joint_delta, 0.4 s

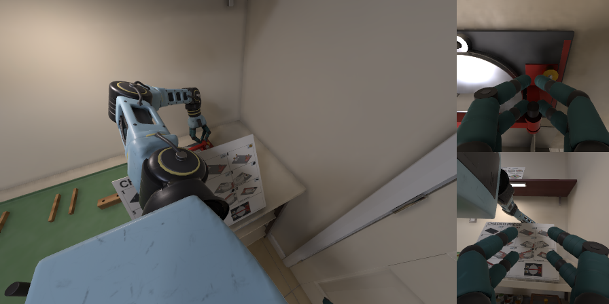R joints 54 53 -120 108 27 73 96, 244 -41 970, -7 86 51, 100 5 6, 36, tips 19 -26 131, 19 26 131, -19 26 131, -19 -27 131. L joints 66 106 -93 69 -62 76 -39, 231 662 893, 2 -23 -97, 100 8 0, 4, tips 18 10 131, 19 -10 131, -19 -11 129, -19 12 129. Torso joints 709. Base. Head 63 46. Camera 88 74 1411, 32 62 -72, 89 -45 0

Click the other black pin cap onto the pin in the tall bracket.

R500500500500500500500501t500500500i500500500m500500500r500500500 L499502501507500499503499t500499501i500500500m500511495r500488495 B500500500
